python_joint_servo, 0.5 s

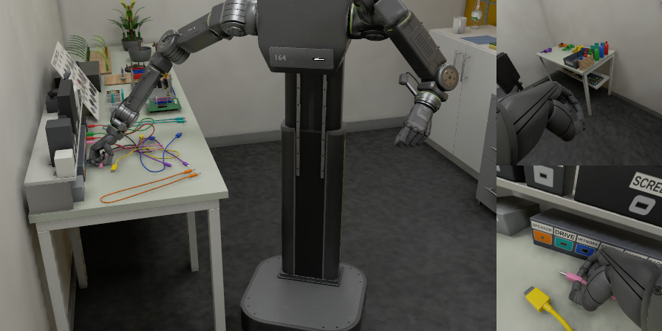R joints -49 59 6 61 38 8 88, 196 -688 -1, 41 16 -90, 37 -93 0, 1, tips 15 28 90, 16 47 92, 5 36 59, -8 33 53, -17 33 48. L joints 120 -4 136 127 -63 -78 -111, 420 303 261, 4 -50 -87, -100 -9 0, 0, tips 14 -36 90, 16 -45 92, 5 -37 57, -8 -35 51, -18 -34 46. Torso joints 822. Base. Camera 1820 343 827, -87 -27 -41, -28 96 -3
right.servo_j([-0.854, 1.022, 0.103, 1.058, 0.661, 0.132, 1.540])
right.gripper.move(0.001)
right.move_thumb(0.015, 0.028, 0.090)
right.move_index(0.016, 0.047, 0.092)
right.move_middle(0.005, 0.036, 0.059)
right.move_ring(-0.008, 0.033, 0.053)
right.move_little(-0.017, 0.033, 0.048)
left.servo_j([2.087, -0.061, 2.377, 2.221, -1.098, -1.364, -1.937])
left.gripper.move(0.000)
left.move_thumb(0.014, -0.036, 0.090)
left.move_index(0.016, -0.045, 0.092)
left.move_middle(0.005, -0.037, 0.057)
left.move_ring(-0.008, -0.035, 0.051)
left.move_little(-0.018, -0.034, 0.046)
torso.move(0.822)
base.move(0.000, 0.000, 0.000)

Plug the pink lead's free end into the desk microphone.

right.servo_j([-1.118, 0.786, 0.603, 1.447, 0.605, -0.218, 1.475])
right.gripper.move(0.000)
right.move_thumb(0.017, 0.043, 0.081)
right.move_index(0.019, 0.032, 0.081)
right.move_middle(0.005, 0.036, 0.055)
right.move_ring(-0.008, 0.033, 0.050)
right.move_little(-0.017, 0.033, 0.045)
left.servo_j([2.087, -0.060, 2.376, 2.221, -1.099, -1.365, -1.937])
left.move_thumb(0.015, -0.038, 0.089)
left.move_index(0.016, -0.043, 0.091)
